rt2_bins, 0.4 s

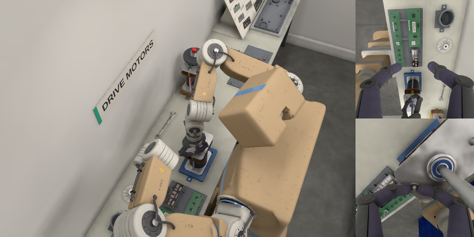R 274 -35 164, 0 1 -100, -70 -72 -1, 10, tips 0 -14 130, 0 13 130. L 296 218 316, 0 0 -100, 100 1 0, 46, tips 0 31 146, 0 -31 146. Base. Camera 3 551 1388, 28 -48 -83, -89 -45 -4

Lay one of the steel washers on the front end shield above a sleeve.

0 128 128 128 128 128 128 214 128 121 130 128 137 130 128 128 128 128 128 128 162 128 128 128 128 128 128 128 128 128
